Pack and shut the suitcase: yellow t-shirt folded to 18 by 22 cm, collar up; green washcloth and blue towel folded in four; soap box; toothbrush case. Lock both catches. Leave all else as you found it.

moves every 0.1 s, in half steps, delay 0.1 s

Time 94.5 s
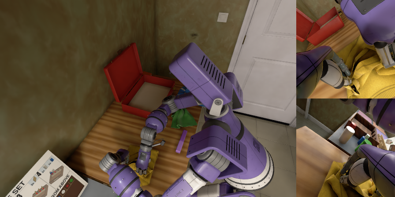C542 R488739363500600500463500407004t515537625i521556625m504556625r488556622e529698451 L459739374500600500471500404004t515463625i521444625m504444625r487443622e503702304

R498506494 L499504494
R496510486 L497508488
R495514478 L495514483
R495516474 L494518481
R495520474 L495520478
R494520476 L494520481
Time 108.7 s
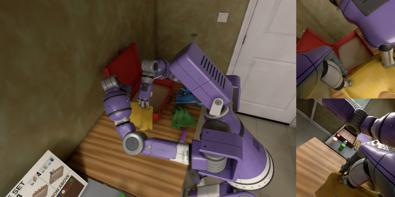C542 R493671424500600500466500406003t516535625i525551626m504554625r487549622e543665488 L465671437500600499468499405003t514467625i517449626m504448626r487452622e481660359

R507494536 L509496535
R503496516 L503498516
R501500502
L499500498
hold
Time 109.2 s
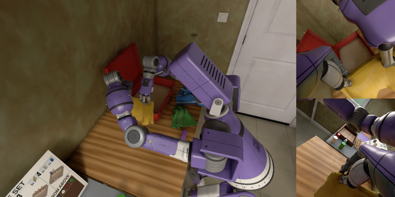C542 R494670429500600501466500406003t516535625i525551626m504554625r487549622e545665490 L466670441500600499468499405003t514467625i517449626m504448626r487452622e483658363

hold
hold
hold
hold
hold
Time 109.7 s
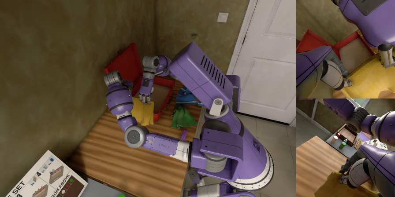C542 R494670429500600501466501406003t516535625i525551626m504554625r487549622e545665490 L466670441500600500468500405003t514467625i517449626m504448626r487452622e483658363

hold
B500499500
B500497500
B500494500
B500490500
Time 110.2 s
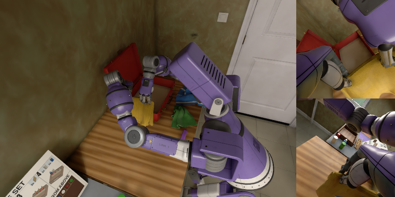C542 R494670430500600501466501406003t516535625i525551626m504554625r487549622e546665491 L466670442500600500468500405003t514467625i517449626m504448626r487452622e483658364

B500487500
B501484500
B501481500
B501478500
B501475500
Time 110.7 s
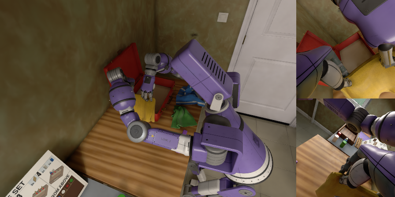C542 R497670438500600501466501406003t516535625i525551626m504554625r487549622e548665499 L469670450500600500468500405003t514467625i517449626m504448626r487452622e486658372

B501472500
B502469500
B502468500
B502466500
B501465500
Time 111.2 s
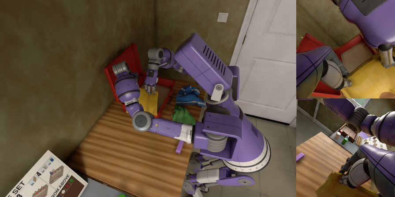C542 R502670453500600501466501406003t516535625i525551626m504554625r487549622e553665514 L474670466500600500468500405003t514467625i517449626m504448626r487452622e490658387

B501463500
B502461500
B502459500
B502458500
B502459500
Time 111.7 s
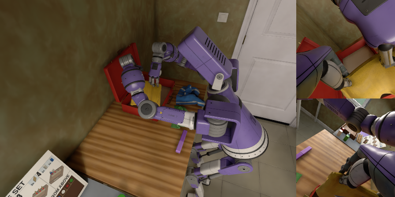C542 R508670473500600501466501406003t516535625i525551626m504554625r487549622e559665533 L480670485500600499468500405003t514467625i517449626m504448626r487452622e497658406

B502459500
B502459500
B502458500
B502459500
B502459500
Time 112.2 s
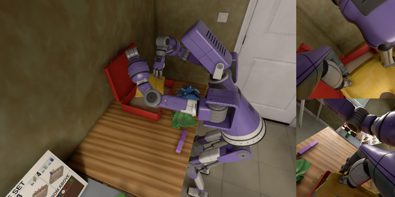C542 R516670495500600501466501406003t516535625i525551626m504554625r487549622e566665553 L488670507500600500468500405003t514467625i517449626m504448626r487452622e503658426

B502461500
B501463500
B501464500
B502465500
B502466500
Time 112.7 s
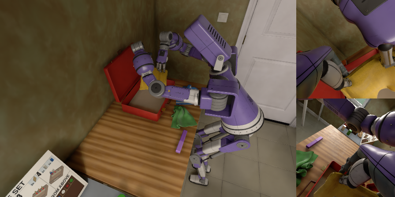C542 R521670511500600501466501406003t516535625i525551626m504554625r487549622e572665572 L493670523500600500468500405003t514467625i517449626m504448626r487452622e509658445

B502469499
B501471500
B501474500
B501477500
B501480500
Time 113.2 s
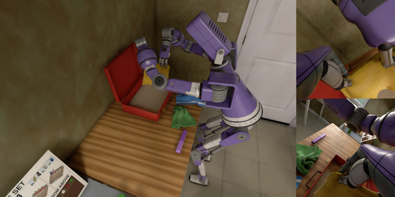C542 R526670525500600501466500406003t516535625i525551626m504554625r487549622e577665585 L498670537500600499468499405003t514467625i517449626m504448626r487452622e514658458

B501483500
B500486500
B500489500
B500493500
B501496500
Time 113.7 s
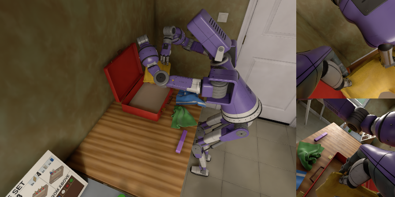C542 R528670531500600501466500406003t516535625i525551626m504554625r487549622e579665592 L500670544500600499468499405003t514467625i517449626m504448626r487452622e516658465

hold
hold
hold
hold
hold
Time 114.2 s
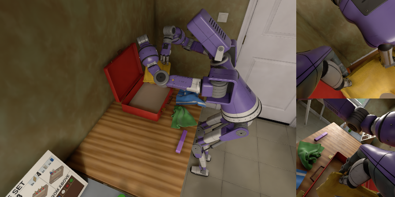C542 R528670531500600501466501406003t516535625i525551626m504554625r487549622e579665592 L500670544500600500468500405003t514467625i517449626m504448626r487452622e516658465

hold
hold
hold
hold
hold
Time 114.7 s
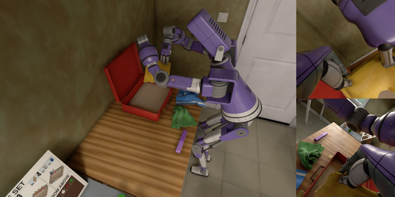C542 R528670532500600501466501406003t516535625i525551626m504554625r487549622e579665592 L500670544500600500468500405003t514467625i517449626m504448626r487452622e516658465

hold
hold
hold
hold
hold
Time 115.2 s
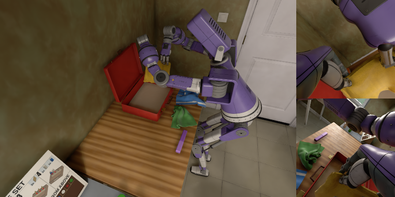C542 R528670532500600501466501406003t516535625i525551626m504554625r487549622e579665592 L500670544500600500468500405003t514467625i517449626m504448626r487452622e516658465

hold
hold
hold
hold
hold
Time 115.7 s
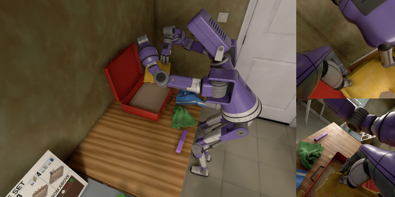C542 R528670532500600501466501406003t516535625i525551626m504554625r487549622e579665592 L500670544500600500468500405003t514467625i517449626m504448626r487452622e516658465

hold
hold
hold
hold
hold
hold
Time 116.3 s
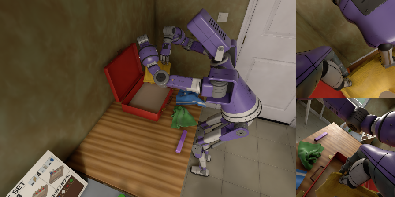C542 R528670532500600501466501406003t516535625i525551626m504554625r487549622e579665592 L500670544500600500468500405003t514467625i517449626m504448626r487452622e516658465

hold
hold
R504502514 L504502514
R510504528 L510504528
R513506536 L513506536
R513508536 L513508536
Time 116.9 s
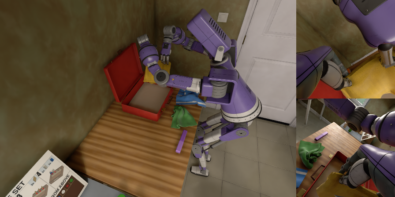C542 R529671536500600501466500406003t516535625i525551626m504554625r487549622e582666594 L501671548500600499468499405003t514467625i517449626m504448626r487452622e517658469

R512510532 L510510533
R512514532 L510514533
R511516530 L511516530e507494517
R511518530 L511518530e506492508
R511524530 L510522528e504490509
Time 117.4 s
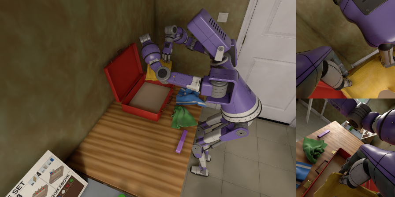C542 R532674543500600500466500406003t516535625i525551626m504554625r487549622e589668598 L504674556500600499468499405003t514467625i517449626m504448626r487452622e520656474

R511528530 L513528529e506496508
R513536529 L513536529e505500507
R512542528 L510542528e505504507
R509546520 L507546521e503508501
R506548513 L506548513e499512494
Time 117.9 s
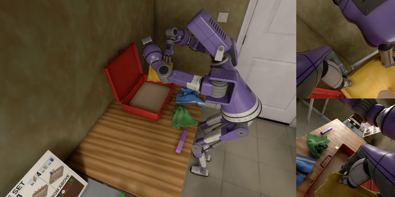C542 R535684551500600501466500406003t516535625i525551626m504554625r487549622e597673601 L507684564500600499468499405003t514467625i517449626m504448626r487452622e521656476

R502552504 L502552504502500499500e494516487
R498556496 L498556496e491518480
R496556491 L496556491e491524480
R496554486 L494556485502500499500e491532478
R491550478504500498500 L490550476504500498500e488536468
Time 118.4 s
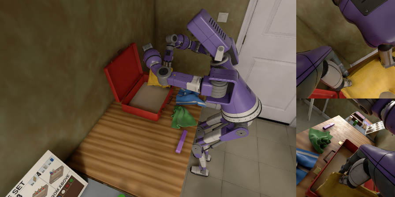C542 R534698550500600501466501406003t516535625i525551626m504554625r487549622e601679600 L506698563500600500468500405003t514467625i517449626m504448626r487452622e519662472

R486546467506500498500 L486546467506500498500
R484542457506500498500 L482542458507500497500
R481542451506500498500 L479544452507500497500
R481540451506500498500 L480540454506500498500
R483542455507500497500 L481542456506500498500
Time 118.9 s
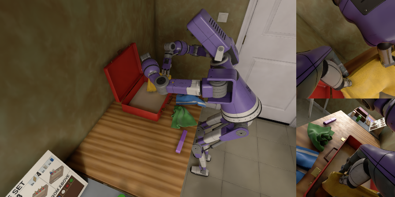C542 R531708541502600505466506406003t516535625i525551626m504554625r487549622e594684596 L503709554502600505468506406003t514467625i517449626m504448626r487452622e516671460

R484542457507500497500 L484542457507500497500
R483542460508500499500 L484542457507500497500
R483540460506500499500 L483540461506500498500
R485538461506500498500 L484538463506500498500
R486538462506500498500 L484538463506500498500
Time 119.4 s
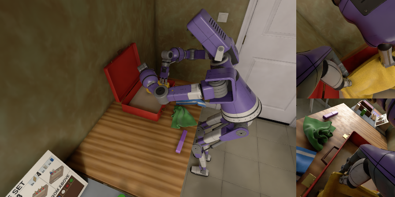C542 R526719531505599511467512407003t516535625i525551626m504554625r487549622e586689589 L498719543504599511468512406003t514467625i517449626m504448626r487452622e516680449

R486536462506500498500 L484538463507500497500
R485534465506500498500 L485536465507500497500
R486534467506500499500 L486534467507500497500
R487532469508500499500 L486534467506500498500
R488532468507500497500 L488532468506500498500
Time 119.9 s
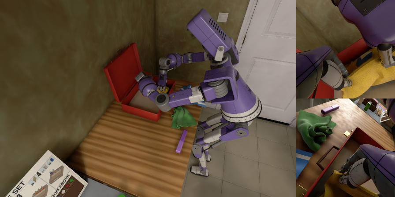C542 R523728522507598517467518407003t516535625i525551626m504554625r487549622e580693582 L495728534506598517468518407003t514467625i517448626m504448626r487452622e518687441

R489530470506500498500 L487530471506500498500
R489528470506500498500 L487528471506500498500
R488526472506500499500 L488524472507500497500
R488524472506500499500 L488524472507498497500
R490522472507500497500 L488524472507500497500
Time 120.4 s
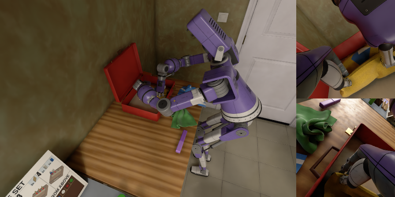C542 R520736514509597522467524409003t516535625i525551626m504554625r487549622e574695574 L492735527509597523468524408003t514466625i517448626m504448626r487452622e520692436

R491520473507500497500 L489522474507500497500
R489520474507500497500 L491522473507500497500
R490520476508500499500e479496476 L489520474507500497500
R492512482 L493514483
hold
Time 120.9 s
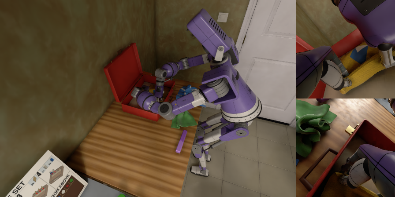C542 R517741508511595529468531411003t516535625i525551626m504554625r487549622e569695568 L489741520511595529469531410003t514466625i517448626m504448626r487452622e523695433

L500500500
hold
hold
R498502496 L498502496
R499504494 L497504493
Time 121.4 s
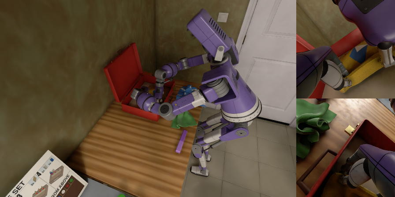C542 R517741508511595529468531411003t516535625i525551626m504554625r487549622e569695567 L489741520511595529469531410003t514466625i517448626m504448626r487452622e523695433

R498506490 L496506491
R496506491 L496506491
R496506491 L496506491
R496506491 L496506491
hold
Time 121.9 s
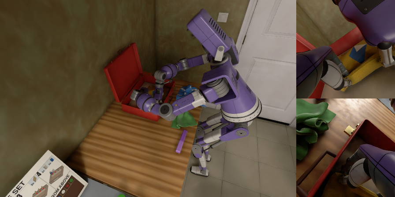C542 R516742506511595529468531411003t515535625i525551626m504554625r487549622e568696565 L488742518511595529469531410003t514466625i517448626m504448626r487452622e523695432

hold
hold
Rt502525490i495487494
Rt501516494i496494497m500500499r499505501 Lt502482494i503508497m500501498r500494501
Rt500498499i498509500m500512501r499514501 Lt501500498i504492500m500488499r500486501
Rt500485500i499522501m500515500r499526501 Lt501513499i503480500m500484499r499479500
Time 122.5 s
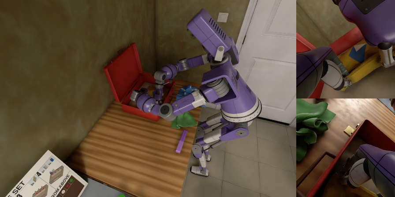C542 R516743505511595529468531411005t514536624i522554626m504558625r487555623e568696565 L488743517511595529469531410006t515465624i519445626m504444626r487446622e523696432

Rt501482500i499519500m500514500r500518500 Lt500517500i502481500m500481499r500479499
Rt500485500i499516499m500511500r501508498 Lt500515501i501483499r501487499
Rt500494500i499506499m500506500r501504498 Lt500506500i500493499m500494500r501493500
Rt500499500 Lt500501500i500498499
Lt500499500i500501500r500499500
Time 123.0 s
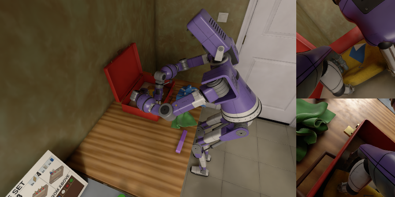C542 R516743505511595529468531411041t515518624i521575625m504574625r487573621e568696565 L488743517511595529469531410041t515482624i521425625m504425625r487426622e523696432

Ri500499500
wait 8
R499496498 L499496498
R497478488 L496478491
R493454479 L492456482
R489436474 L489436474e487468469
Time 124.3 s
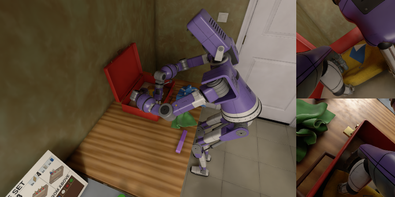C542 R516740504511595529468531410041t515519624i521574625m504574625r487575621e566694564 L488740516511595529469531410040t515481624i521426625m504426625r487425622e522694429

R490426476 L489426474
R491418480 L488418472
R495416483498502501500 L488416468497498499500
R507422491494508502500 L492422456493490499500
R523430499490514507500 L495430443488480498500
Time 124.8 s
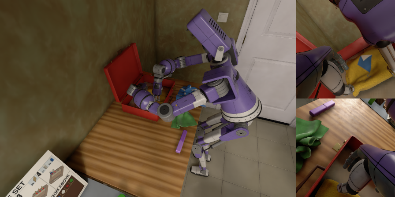C542 R514720498511595528467530411041t515519624i521574625m504574625r487575621e560686562 L485720509511595528471530409040t515481624i521426625m504426625r487425622e520685420

R544438507488516507500 L500438430485476500500
R561448511488516507500 L506448423485478500500e514456422
R571458513490514507500 L511458419487480499500
R572470515492514506500 L513468418488482498500
R573478517492512506500 L512478421488484498500
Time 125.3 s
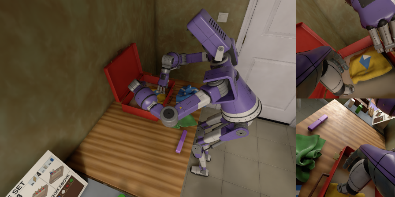C542 R527706500507598517453518414041t515519624i521574625m504574625r487575621e567687572 L486706489506598518489518402040t515481624i521426625m504426625r487425622e524675401

R567486519493510503500 L511484430491486499500
R542494512496506502500 L508494457
R515498504 L502498484497498499500
hold
hold
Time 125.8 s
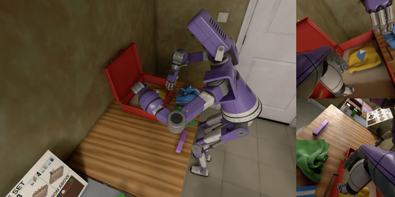C542 R538703503505599513447513416041t515519624i521574625m504575625r487575621e572689577 L488703477505599513497513401040t515481624i521426625m504426625r487425622e529672393

hold
B499502500
B496506500
B492511500
B489515500
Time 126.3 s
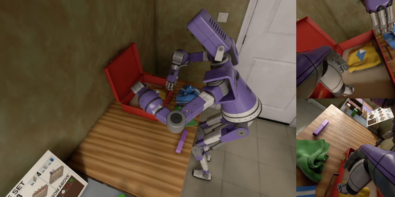C542 R539703501505599513447513416041t515519624i521574625m504574625r487575621e572689575 L488704475506599512497513401040t515481624i521426625m504426625r487425622e529672391

B486519500
B484523500
B482527500
B480530500
B477533500
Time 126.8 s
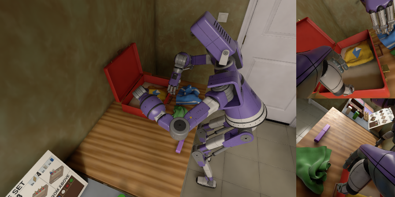C542 R542703488505599513447513416041t515519624i521574625m504574625r487575621e576689560 L491703462505599512497513401040t515481624i521426625m504426625r487425622e533672376

B475535500
B473537500
B472539500
B472539500
B472540500
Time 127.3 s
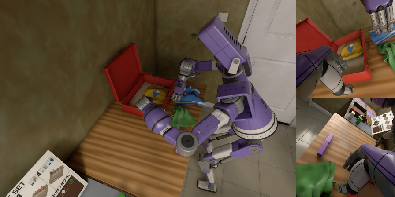C542 R548703465505599513447513416041t515519624i521574625m504574625r487575621e582689537 L497703440505599513497513401040t515481624i521426625m504426625r487425622e539672353

B472540501
B472540501
B472540500
B474537500
B476535500
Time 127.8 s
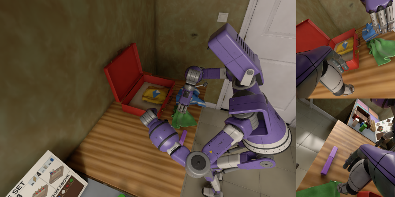C542 R554703441505599513447514416041t515519624i521574625m504575625r487575621e588689513 L504703415505599513497513401040t515481624i521426625m504426625r487425622e545672329

B477533500
B479530500
B480527500
B483524500
B486520500
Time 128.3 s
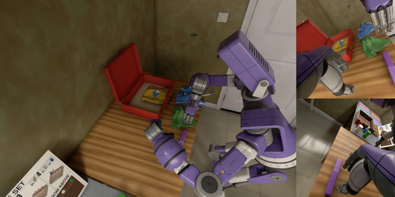C542 R559703422505599513447514416041t515519624i521574625m504575625r487575621e593689496 L508703397505599513497513401040t515481624i521426625m504426625r487425622e550672311

B490515500
B493511500
B495507500
hold
hold
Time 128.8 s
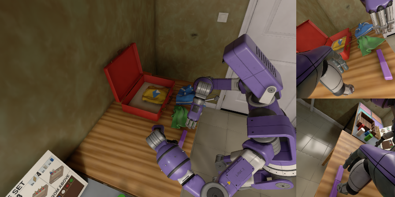C542 R561703415505599513447514416041t515519624i521574625m504574625r487575621e594689489 L510703389505599513497513401040t515481624i521426625m504426625r487425622e551672305

hold
hold
hold
hold
R500502500 L500502500
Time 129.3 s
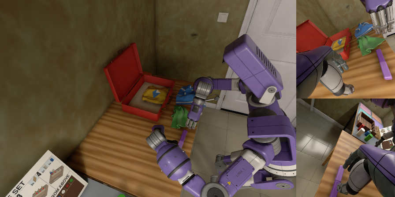C542 R561703415505599513448513416041t515519624i521574625m504574625r487575621e594689490 L510703389505599513497513401040t515481624i521426625m504426625r487425622e551672305

Re507496501 Le503494501
R500502500e513490501 L500502500e504488500
Re519484503 L500502500e505480502
Re523482503 Le507478501
R500502500e525476502 Le508474503
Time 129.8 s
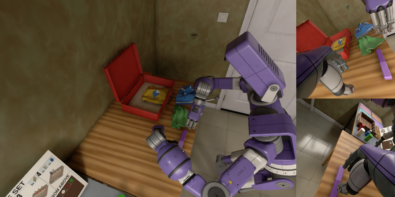C542 R561704415505599513447514416041t515519624i521574625m504574625r487575621e597686490 L510704389505599513497513401040t515481624i521426625m504426625r487425622e552669306

Re529474501 Le509470505
Re530470500 Le509468505
Re530468500 Le509468507
Re528468499 Le510472509
R500500500e525470498 L500500500e510472509
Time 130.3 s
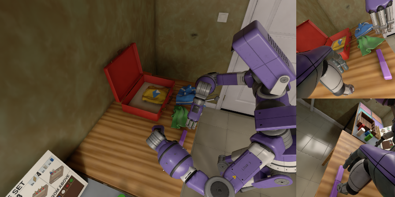C542 R561704415505599513448514416041t515519624i521574625m504575625r487575621e605678490 L510704389506599513497513401040t515481624i521426625m504426625r487425622e555661307

R500498500e521476498 L500498500e508478508
Re514482498 Le505484507
R500498500 L500498500
hold
hold
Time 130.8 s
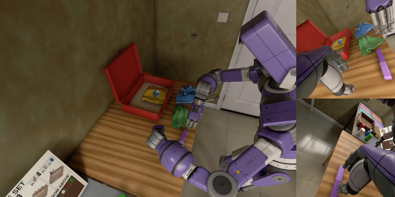C542 R561704415505599513448514416041t515519624i521574625m504574625r487575621e608674489 L510704389506599513497513401040t515481624i521426625m504426625r487425622e556658308

hold
R500498500
hold
R500500504500504500500t500502500i500499500r500499500 L502498504t500499500i500501500m500501500r500501500
R502504514499510503500t500506500i500497500m500499500 L504500509500502500500
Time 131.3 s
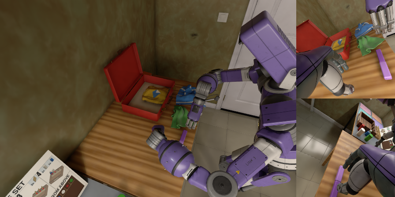C542 R561704416505599513446513417039t515520624i521574625m504574625r487575621e608674490 L510703390505599513497513401039t515480624i521426625m504426625r487426622e556658308

R504508524497516503500t500501500i500499500m501500500 L507500517
R506508530497520503500m500499500 L509500520501502502500
R506508530499522503500 L509500522499504503500
R506510528499524503500 L509502522
R504512529497524503500 L509502522
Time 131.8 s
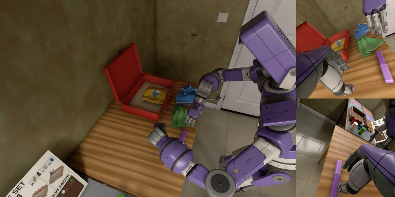C542 R562706422504599510433510427038t515520624i521573625m504574625r487574621e616676494 L512704394505599512495512401038t515480625i521427625m504427625r487426622e555658311

R504512531497524503500 L510502524501502502500
R507512532498526505500 L511504526501504502500
R508512534498526505500 L512506528501506502500
R508514534495528504500 L514508527
R506514534495530504500 L514508529498504501500
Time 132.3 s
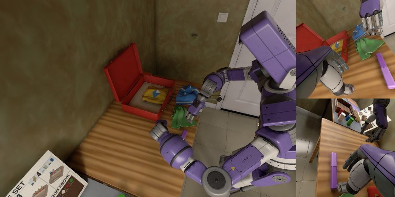C542 R563709430503600506417505444038t515520624i521573625m504573625r487574621e626677499 L515705401504599512491512401038t515480625i521427625m504427625r487426622e553660314

R508516534498532505500 L513508531499504503500
R507516532498532505500 L512508532499504503500e493500520
R507516532496534506500 L515510535501504502500e492500521
R507516532496534506500 L515510535501504502500e492504523
R509522531498536505500 L518516536498506501500
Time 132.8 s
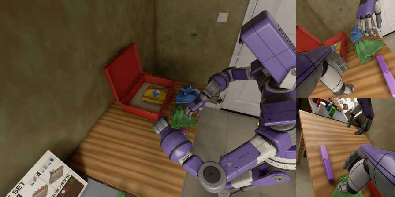C542 R565713438499600502404500471038t515520624i521573625m504573625r487574621e637679501 L519708409503599511488511401038t515480625i521427625m504427625r487426622e551661319

R508520529498538505500 L516512537499506503500
R507520527496538506500 L517514539499506503500
R506520524496536506500 L518514538501504502500
R507520521498536505500 L517516539501504502500
R508520518499538503500 L517518539500504500500
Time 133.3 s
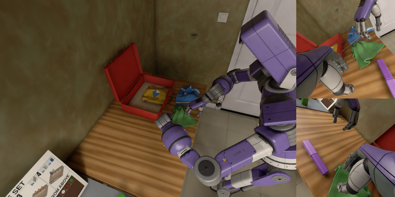C542 R567718445495600500400495503038t515520624i521573625m504573625r487574621e645683499 L523711419502599511483511402038t515480625i521427625m504427625r487426622e550664327

R507520517501538502500 L517520539500506500500
R506522515501538502500e503524477 L517520539
R506522515503536501500 L517524539501504502500
R506520513503536501500 L516524537500504500500
R506520513503534501500 L515526535500506500500
